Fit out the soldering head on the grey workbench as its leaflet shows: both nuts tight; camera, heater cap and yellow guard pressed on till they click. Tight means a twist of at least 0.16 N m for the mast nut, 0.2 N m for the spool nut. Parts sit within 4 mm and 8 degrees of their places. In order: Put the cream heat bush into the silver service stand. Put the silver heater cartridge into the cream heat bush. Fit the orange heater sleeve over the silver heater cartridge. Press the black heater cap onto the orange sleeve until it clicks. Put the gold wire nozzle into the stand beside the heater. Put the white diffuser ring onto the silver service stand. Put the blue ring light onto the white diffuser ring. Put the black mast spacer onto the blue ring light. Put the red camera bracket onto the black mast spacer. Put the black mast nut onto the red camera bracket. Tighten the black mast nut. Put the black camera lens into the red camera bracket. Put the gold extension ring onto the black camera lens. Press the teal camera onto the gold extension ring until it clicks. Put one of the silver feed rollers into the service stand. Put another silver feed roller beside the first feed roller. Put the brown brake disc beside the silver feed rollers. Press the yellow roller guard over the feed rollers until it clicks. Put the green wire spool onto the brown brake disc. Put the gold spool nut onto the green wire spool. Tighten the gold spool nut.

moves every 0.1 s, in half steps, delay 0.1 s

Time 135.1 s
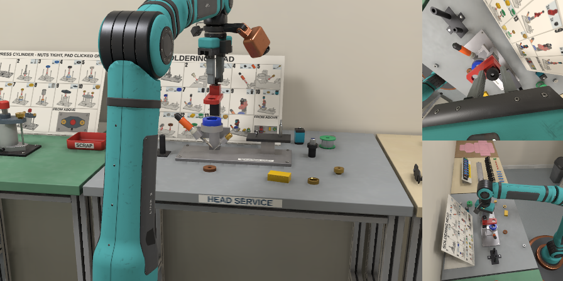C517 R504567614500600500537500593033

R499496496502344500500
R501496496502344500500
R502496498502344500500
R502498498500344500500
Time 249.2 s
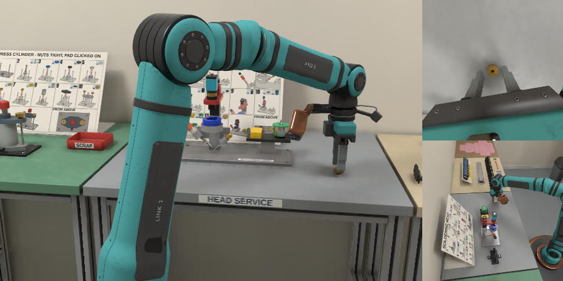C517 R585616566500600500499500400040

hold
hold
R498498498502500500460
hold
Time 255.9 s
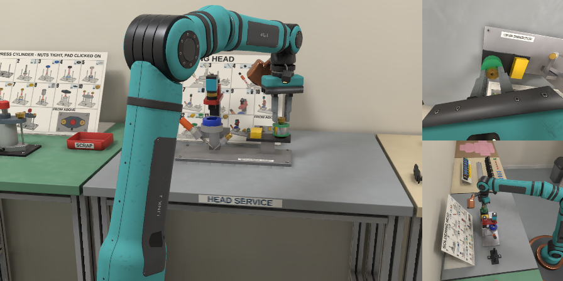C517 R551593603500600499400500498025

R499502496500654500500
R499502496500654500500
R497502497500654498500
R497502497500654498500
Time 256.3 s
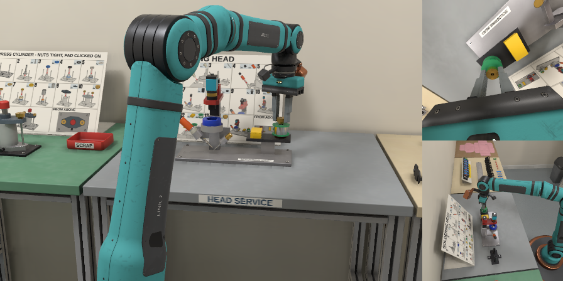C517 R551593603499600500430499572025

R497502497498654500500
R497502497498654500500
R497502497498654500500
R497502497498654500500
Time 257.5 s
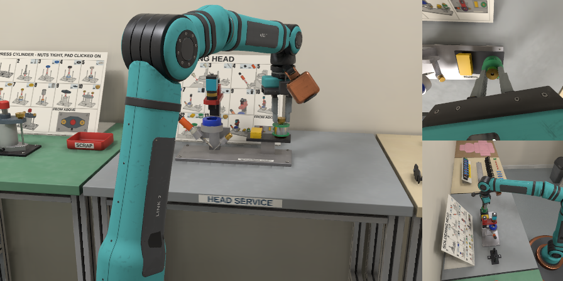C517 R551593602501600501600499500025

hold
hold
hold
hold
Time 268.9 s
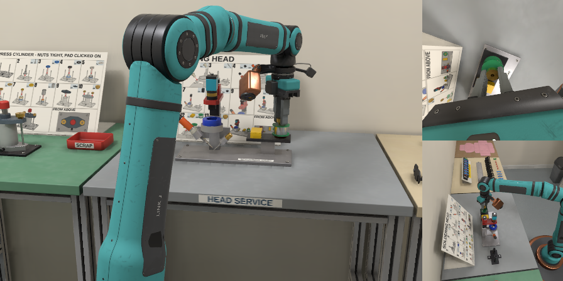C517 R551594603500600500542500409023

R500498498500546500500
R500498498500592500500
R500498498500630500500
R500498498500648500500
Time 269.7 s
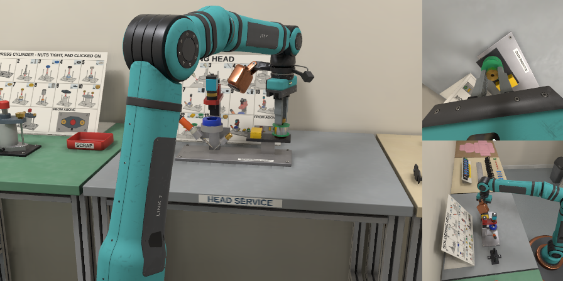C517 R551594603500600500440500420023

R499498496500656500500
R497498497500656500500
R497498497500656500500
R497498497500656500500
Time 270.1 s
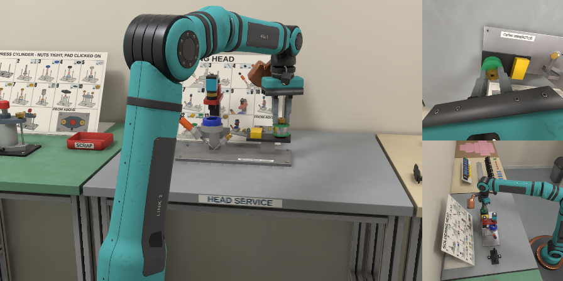C517 R551594603500600500400500501023

R497498497500656500500
R497498497500656500500
R497498497500656500500
R497498497500656500500
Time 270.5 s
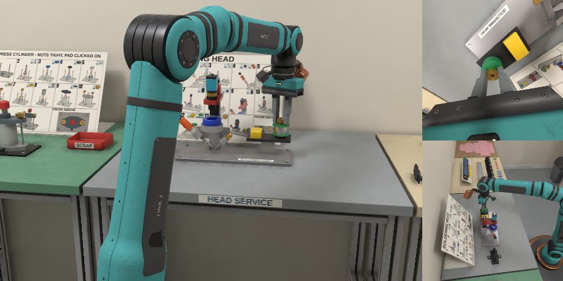C517 R551594603500600500434500575023

R497498497500656500500
R497498497500654500500
R495498497500654500500
R495498497500656500500
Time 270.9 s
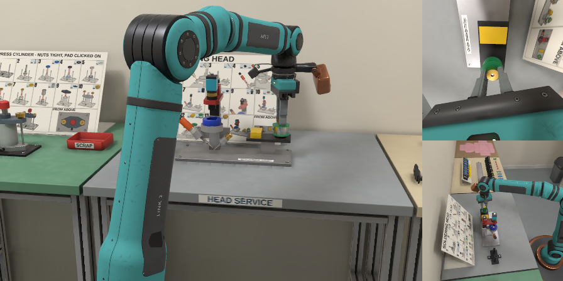C517 R551594603500600500501500600023

R496498499500656500500
R496498499500656500500
R496498499500656500500
R498498498500656500500
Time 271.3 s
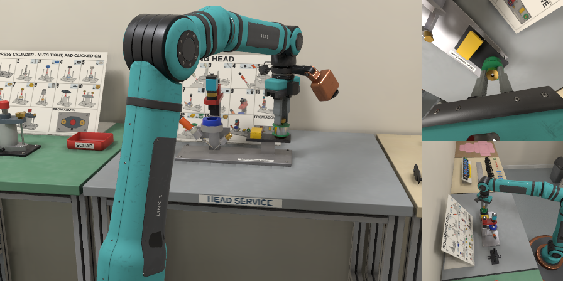C517 R551594602500600500581500558023

R498498498500656500500
R498498498500648500500
R498498498500608500500
R498498498500564500500
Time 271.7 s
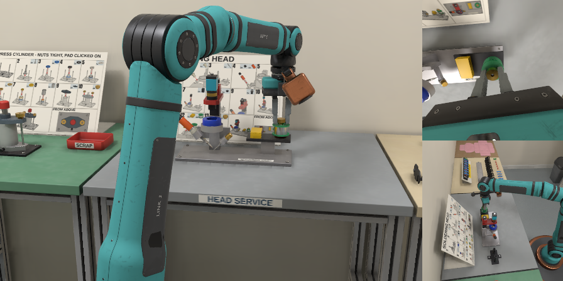C517 R551594602500600500599500484023

hold
hold
hold
hold
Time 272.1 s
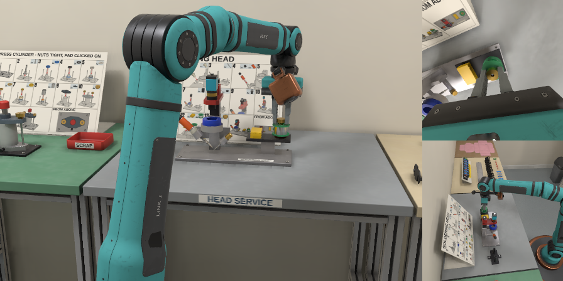C517 R551594602500600500596500472023

R498498498500500500510
hold
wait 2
R500498498500492500500
R500498498500454500500
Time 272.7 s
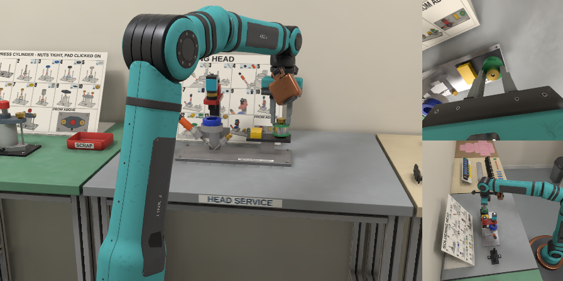C517 R551594602500600500596500473033

R500498498500408500500
R498496498500370500500
R498496498500352500500
R498496498500346500500
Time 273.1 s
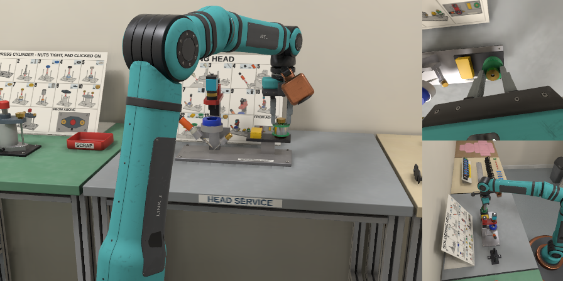C517 R551594602500600500600500508033

R500498498500344500500
R500498498500344500500
R500498498502344500500
R498498498502344500500
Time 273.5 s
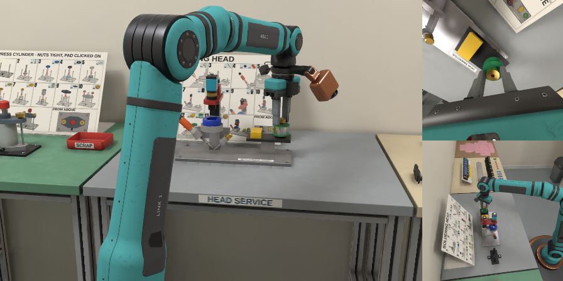C517 R551594602499600500561501579033

R498498498502344500500
R498498498500344500500
R500498498500344500500
R500498498500344500500
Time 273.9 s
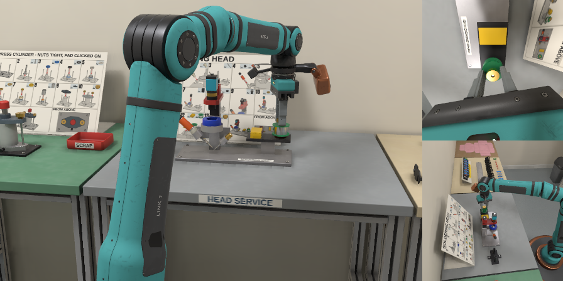C517 R551594603500600500483500598033

R500496498500344500500
R500496498500344500500
R500496498500344502500
R500498498500344502500
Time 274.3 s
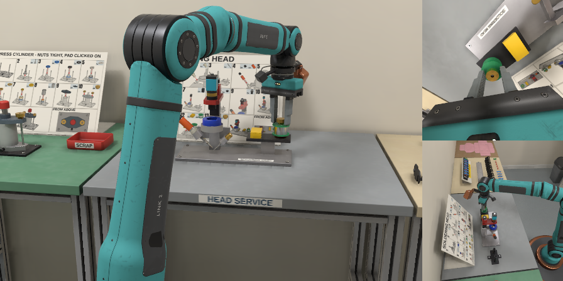C517 R551594603500600499410501544033

R500498498500344502500
R500498498500344502500
R500498498500344500500
R500498498500344500500
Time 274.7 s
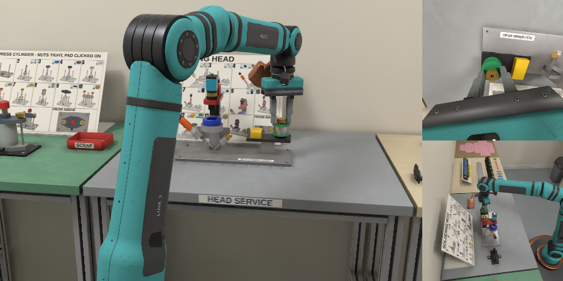C517 R551594602500600499407500463033

R500498498500344500500
R500496498500344500500
R500496500500344500500
R498498500500344500500
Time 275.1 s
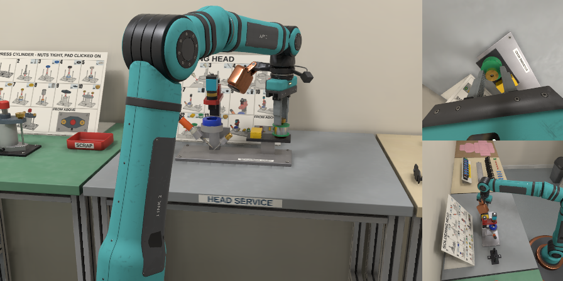C517 R551594602501600500456500410033

R498498500498352500500
R498498498498390500500
hold
hold
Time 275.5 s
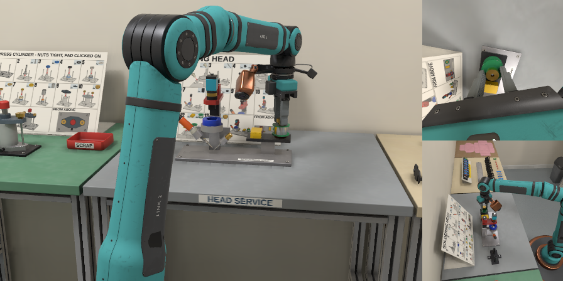C517 R551594603500600500538500407033

R500498498500494500467
hold
hold
hold
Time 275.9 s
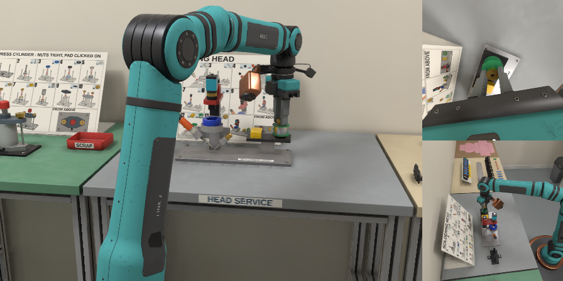C517 R551594603500600500543500410023

R500498498500508500500
R500498498500546500500
R500498498500592500500
R500498498500630500500
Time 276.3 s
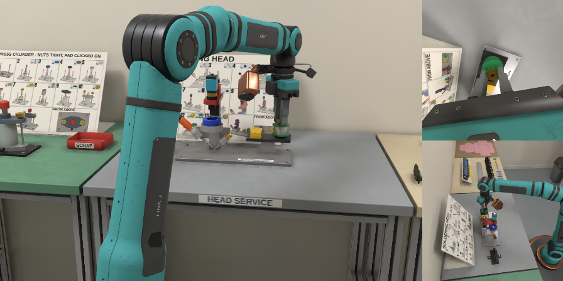C517 R551594603500600500527500404023

R500498498500648500500
R500498498500654500500
R500498498500654500500
R499498496500656500500
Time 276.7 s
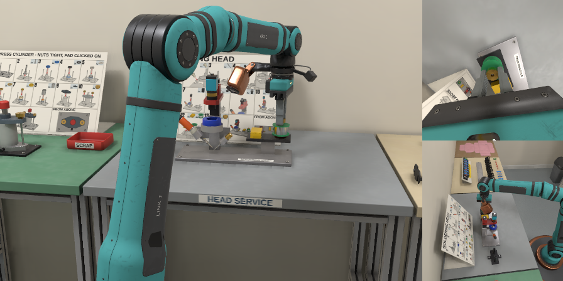C517 R551594603500600500449500414023

R499498496500656500500
R499498496500656500500
R499498496500656500500
R499498496500656500500
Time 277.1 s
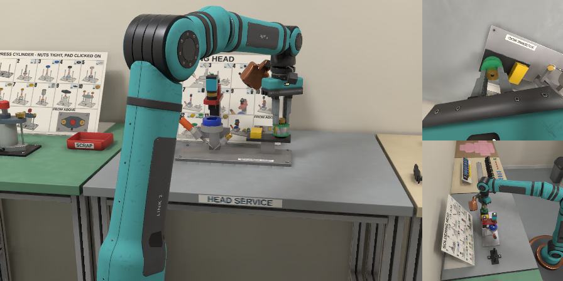C517 R551594603500600500402500480023

R497498497500656500500
R497498497500656500500
R497498497500656500500
R497498497500656500500
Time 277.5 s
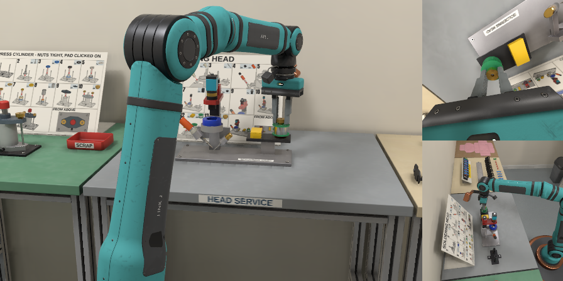C517 R551594603500600500419500559023

R497498497500656500500
R497498497500656500500
R495498497500656500500
R495498497500656500500
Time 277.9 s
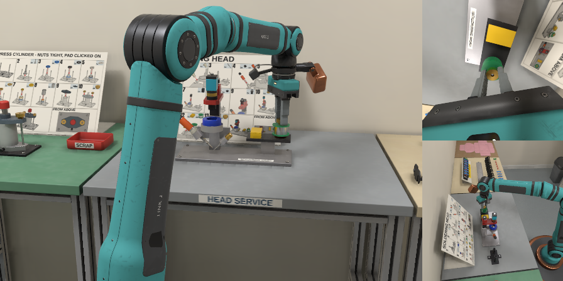C517 R551594603500600500490500599023

R495498497500656500500
R495498497500656500500
R496498499500656500500
R496498499500656500500
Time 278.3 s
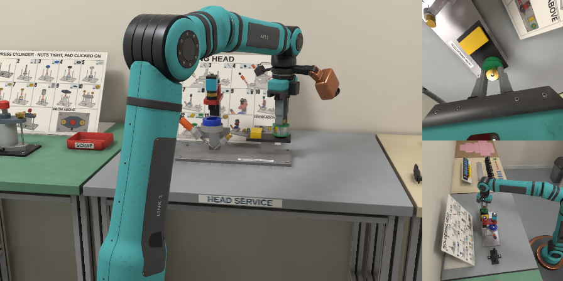C517 R551594602500600500567500574023

R496498499500656500500
R496498499500656500500
R496498499500648500500
R498498498500610500500
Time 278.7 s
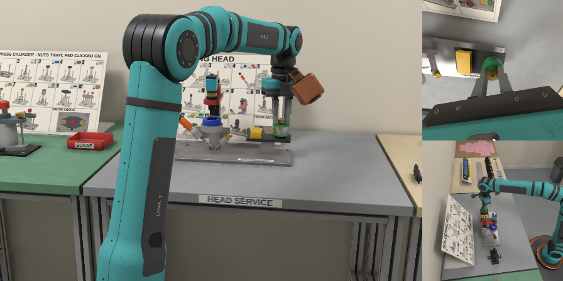C517 R551594602500600500600500500023

hold
R498498500
hold
hold
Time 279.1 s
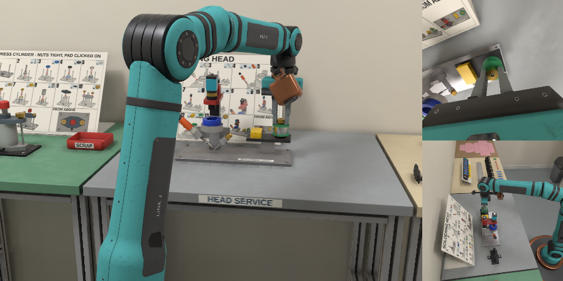C517 R551594602500600500596500473023

hold
R498498500500500500510
hold
hold
hold
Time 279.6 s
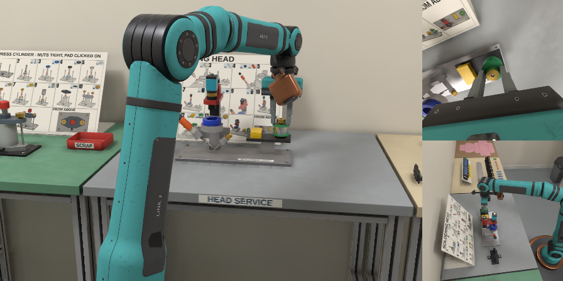C517 R551594603500600500596500473033

R499498496500492500500
R499498496500456500500
R500498498500414500500
R498498498500378502500
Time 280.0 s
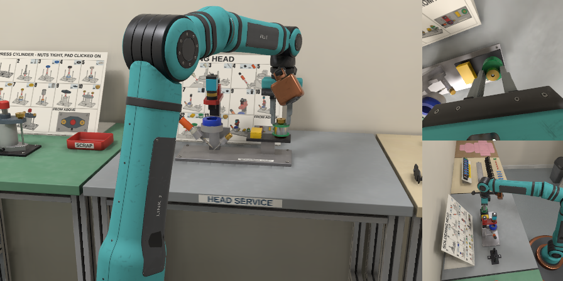C517 R551594602500600500599500489033

R498498498500360500500
R498498498500354500500
R498496498502352500500
R498496498502352500500
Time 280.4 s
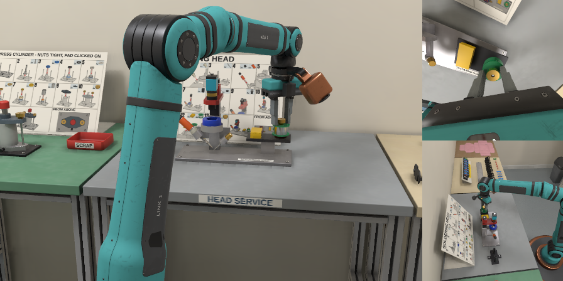C517 R551594603500600500585500552033

R500496498502352500500
R500498498500352500500
R500498498500352500500
R500498498500352500500
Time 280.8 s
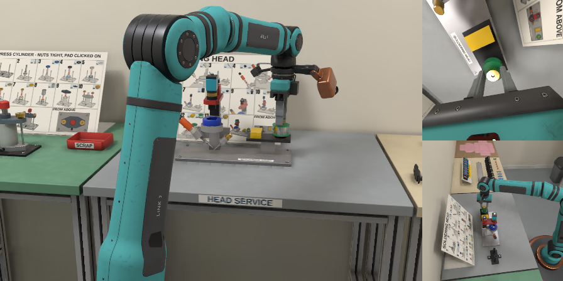C517 R551594603499600500523500597033

R500498498502354500500
R500498498502354500500
R498498498502354500500
R498498498500352500500
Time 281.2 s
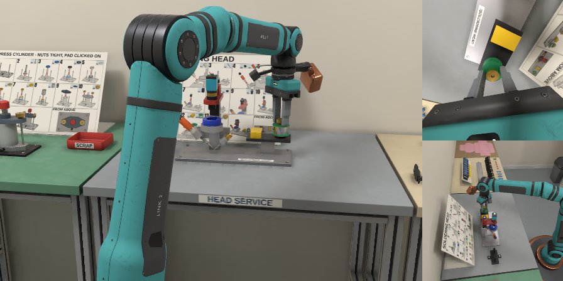C517 R551594603500600500439500579033

R498496498500352500500
R500496498500352500500
R500496498500352500500
R500498498500352502500
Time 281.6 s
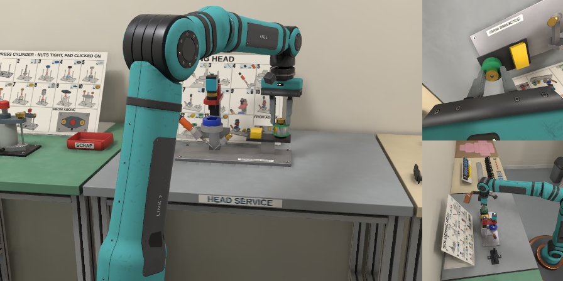C517 R551594603500600499402500521033

R500498498500352502500
R500498498500354502500
R500498498500354500500
R500498498500354500500
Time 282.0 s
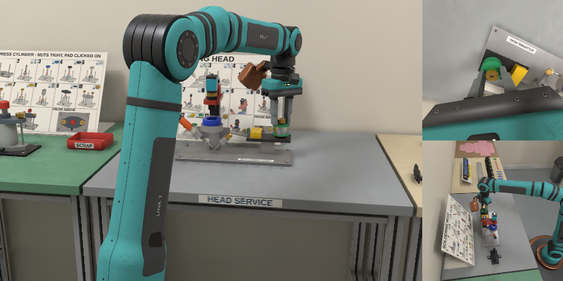C517 R551594602500600500422500438033

R500498498500360500500
R500498498500396500500
hold
R500496500500476500500
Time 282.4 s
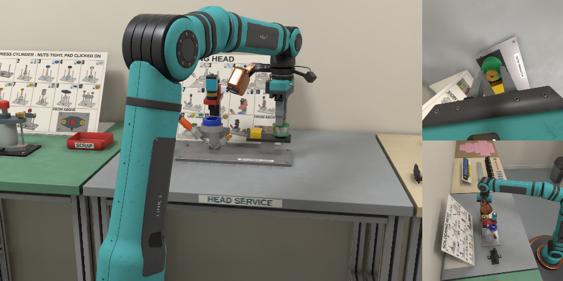C517 R551594602500600500473500404033

R498496500498492500467
hold
R498498498
hold
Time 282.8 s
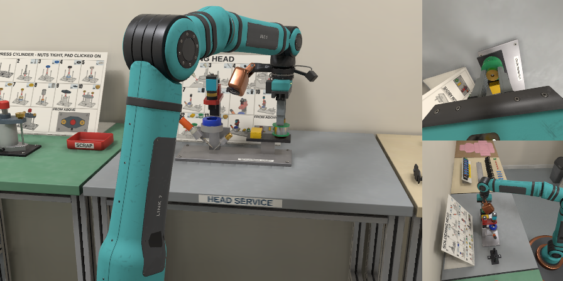C517 R551594603500600500477500403023

R500498498500508500500
R500498498500544500500
R500498498500588500500
R499498496500624500500
R499498496500640500500
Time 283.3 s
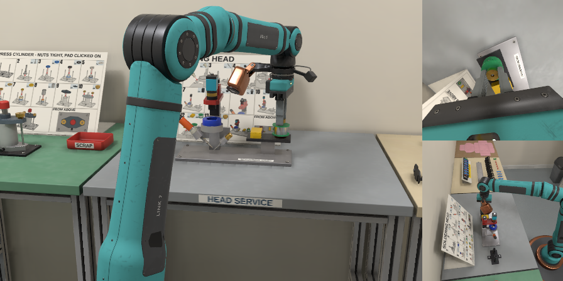C517 R551594603500600500460500408023

R497498497500644500500
R497498497500646500500
R497498497500646500500
R497498497500648500500
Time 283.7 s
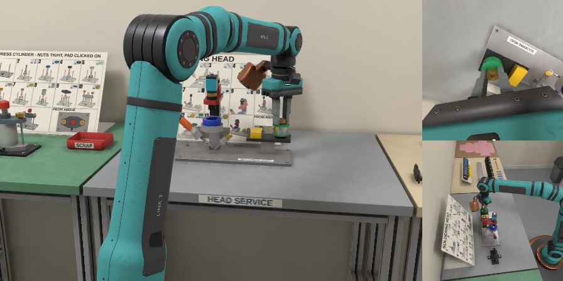C517 R551594603500600500405500470023

R497498497500648500500
R497498497500648500500
R497498497500648500500
R497498497500646500500
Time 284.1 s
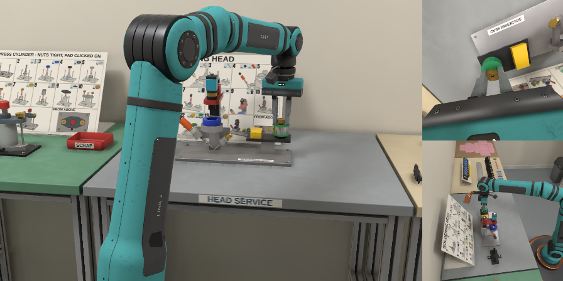C517 R551594603500600500411500546023

R497498497500646500500
R497498497500646500500
R497498497500648500500
R497498497500648500500
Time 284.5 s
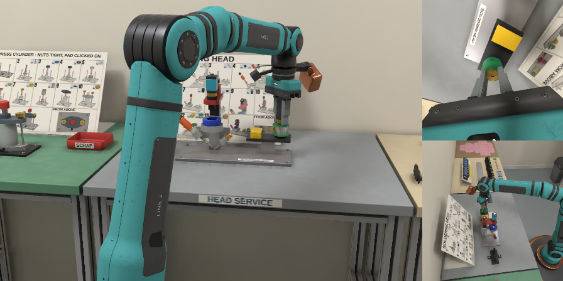C517 R551594603500600500461500592023

R495498497500648500500
R495498497500646500500
R496498499500646500500
R498498498500642500500
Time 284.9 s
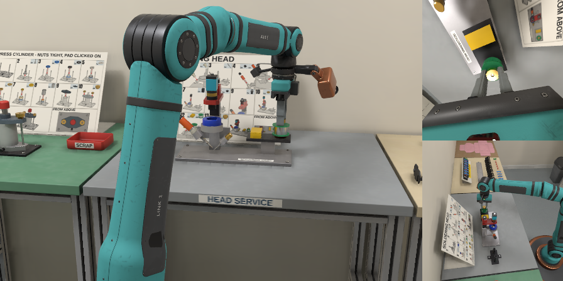C517 R551594603500600501538500592023

R498498498498618500500
R498498498498590502500
R498498498500566502500
R497498497500552500500
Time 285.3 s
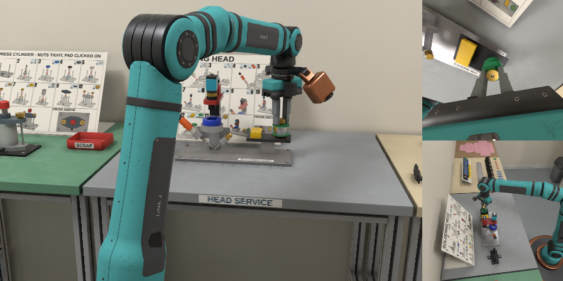C517 R551594603500600500589500546024

R497498497500536500500
hold
hold
hold
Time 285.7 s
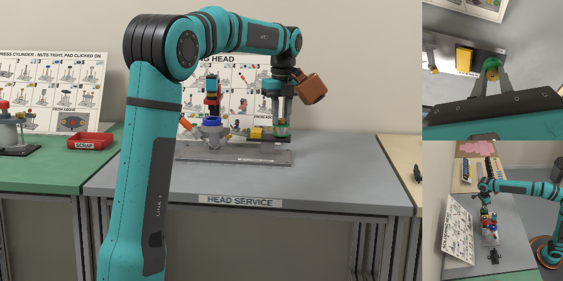C517 R551594603500600500596500528025

hold
R498498498500500500510
R498498498500500500508
hold
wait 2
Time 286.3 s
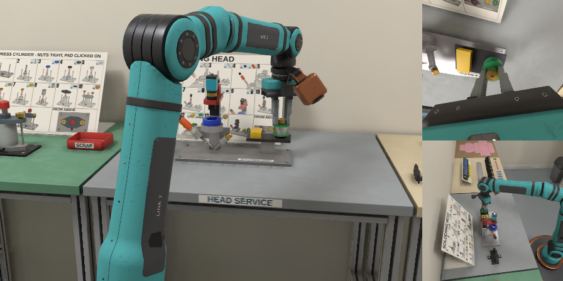C517 R551594603500600500596500528033

hold
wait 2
R500486498
R498470498
R498438498
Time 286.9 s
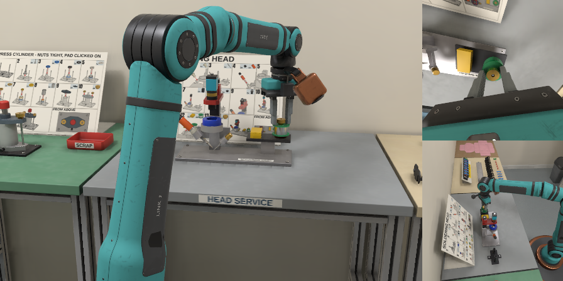C517 R551594603500600500596500528033

R498412498
R500396498
R500398498
R500416498
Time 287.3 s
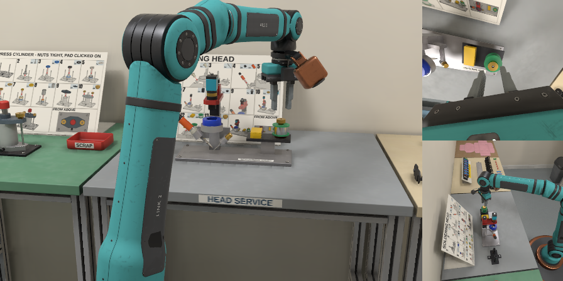C517 R551581603500600500596500528033

R500440498
R498464498
hold
hold
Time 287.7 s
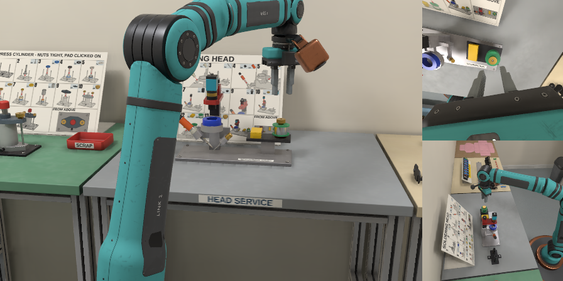C517 R551572603500600500596500528033

hold
R500498498
hold
hold
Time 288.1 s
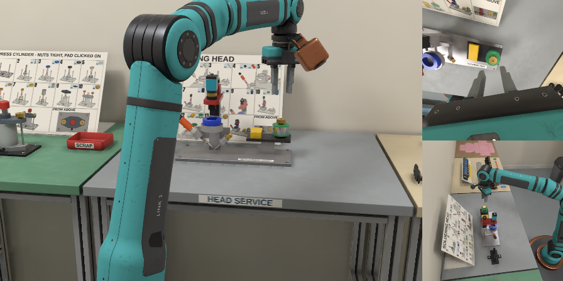C517 R551572603500600500596500528033

hold
hold
hold
hold
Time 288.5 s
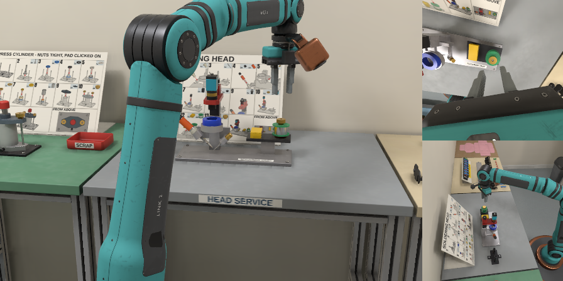C517 R551572603500600500596500528033

done
